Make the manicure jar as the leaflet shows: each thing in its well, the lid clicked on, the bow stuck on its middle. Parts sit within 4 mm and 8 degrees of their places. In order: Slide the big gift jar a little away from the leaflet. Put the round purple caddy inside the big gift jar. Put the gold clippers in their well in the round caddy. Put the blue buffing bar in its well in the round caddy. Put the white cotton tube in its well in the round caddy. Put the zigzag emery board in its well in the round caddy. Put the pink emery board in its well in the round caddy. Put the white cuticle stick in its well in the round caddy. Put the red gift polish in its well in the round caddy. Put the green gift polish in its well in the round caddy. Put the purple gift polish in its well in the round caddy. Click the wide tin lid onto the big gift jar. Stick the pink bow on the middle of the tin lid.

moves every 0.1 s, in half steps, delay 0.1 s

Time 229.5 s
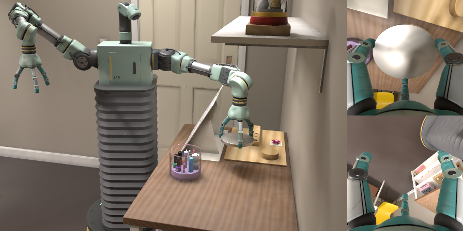C519 R341602657500600500600500501142t500418647i571541647m429541647e311527720 L562647615500600500587500550132t500575647i564463647m437463648e563596684

L369496447
L367496456
L363496469e446498443
L361498483e451500452
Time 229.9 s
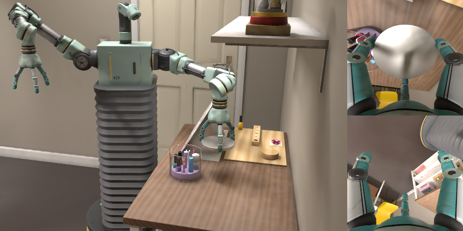C519 R341602657500600500600500501142t500418647i571541647m429541647e311527720 L540647606500600500587500550132t500575647i564463647m437464648e553597673

L364498496i465524502e453500455
L375498505e455508461
L406510506
L439522506
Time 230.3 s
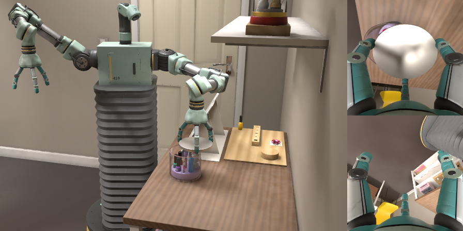C519 R341602658500600500600500501142t500418647i571541647m429541647e312528720 L518647604501600500587500550132t500575647i564464647m437464648e547597667

L471522505
hold
hold
hold
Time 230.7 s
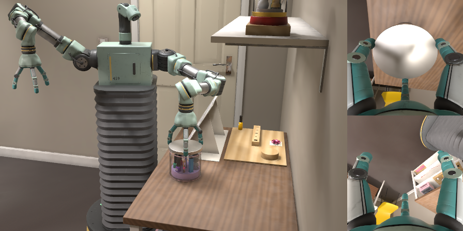C519 R341602657500600500600500501142t500418647i571541647m429541647e312528720 L512651605500600500587500550132t500575647i565464647m437464648e545600667

hold
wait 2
L504498502
Lt500473503i465524502m533522502
hold
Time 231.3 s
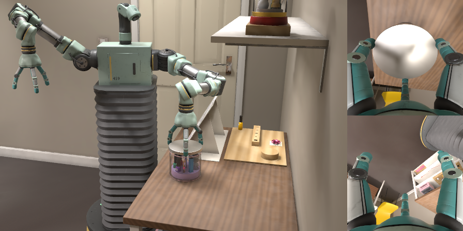C519 R341602658500600500600500501142t500418647i571541647m429541647e312528720 L512651605500600500587500550132t500575647i565464647m437464648e545600667

hold
hold
L500500503
L498502501
L498506501
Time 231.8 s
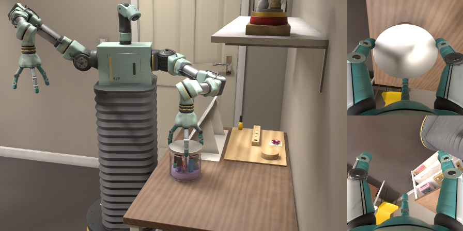C519 R341602658500600500600500501142t500418647i571541647m429541647e312528720 L512651605500600500587500550132t500575647i564464647m437464648e545600667

L500510500
L501512502
L501512502
L500510503
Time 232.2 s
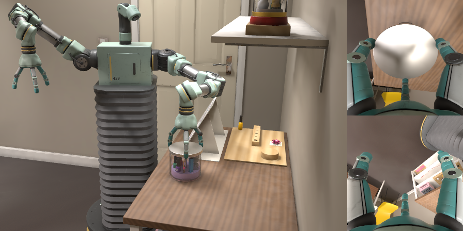C519 R341602658500600500600500501142t500418647i571541647m429541647e312528720 L512653604500600500587500550132t500575647i564464647m437464648e545601667

L500510503i466524501
L500508503
hold
L501502502
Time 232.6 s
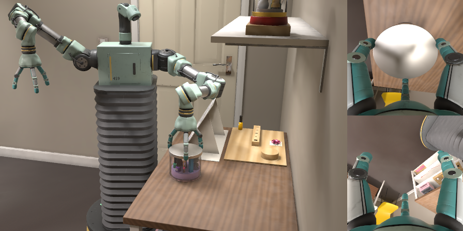C519 R341602658500600500600500501142t500418647i571541647m429541647e312528720 L512655604500600500587500550132t500575647i565464647m437464648e545602667

hold
hold
L501498502
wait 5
L501506504
L501514504
L501518504
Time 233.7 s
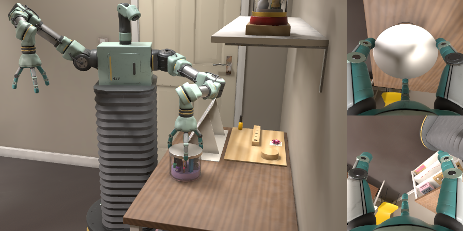C519 R341602658500600500600500501142t500418647i571541647m429541647e312528720 L512655604500600500587500550132t500576647i565464647m437464648e545602667

L502522503
L502524503
L501524502
Li463520501m535519501
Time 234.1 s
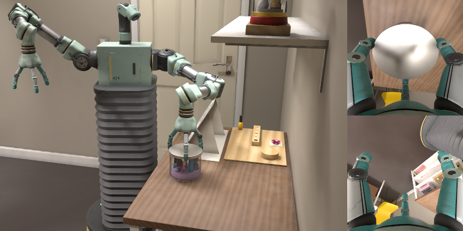C519 R340602658500600500600500501142t500418647i571541647m429541647e312528720 L512656604500600499587501550132t500576647i565465647m437465648e545603667

L502522503
L502512503
L502502503
hold
L501502504
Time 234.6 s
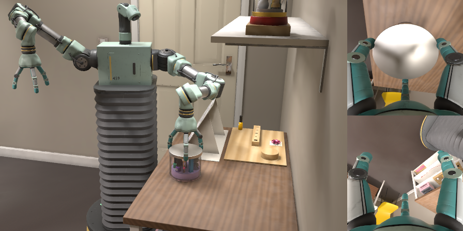C519 R341602658500600500600500501142t500418647i571541647m429541647e312528720 L512655604500600500587500550132t500576647i565464647m437464648e545603667

hold
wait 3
Lt500486503i481510503m518510503
L501502502t500501500i500500501m500500501
Lt500502500i501499500m499499500
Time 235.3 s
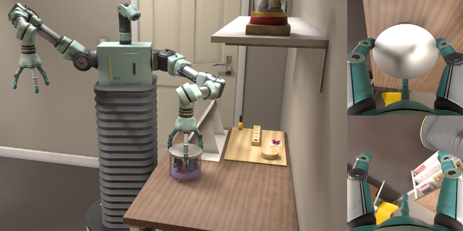C519 R341602658500600500600500501142t500418647i571541647m429541647e312528720 L512655604500600500587500550134t500577647i565463647m436464648e545603667

Lt500503500i502499500m498499500
Lt500503500i502499500m498499500
Lt500504500i504497500m496498500
Lm496497500
